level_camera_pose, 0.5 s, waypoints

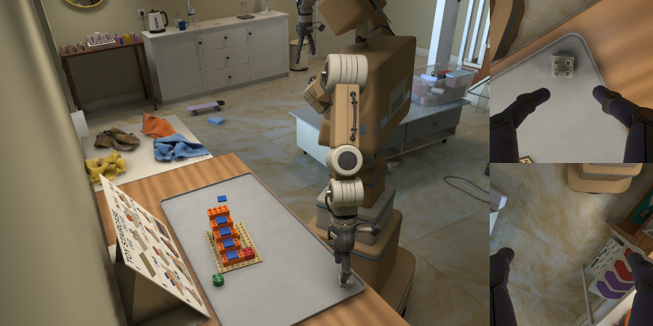R 231 462 1718, 0 100 0, -58 0 -81, 126, tips 0 -74 146, 0 74 147. L 184 740 721, -1 100 0, 0 0 -100, 49, tips 0 33 146, 0 -32 146. Base. Camera 814, -4 50 87, 100 8 0
R558615680500600500442500419126t500500500i500500500 L546685430499600500500500400049t500500500i500500500 B500500500

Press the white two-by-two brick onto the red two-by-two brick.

L551691433500600500489500401049
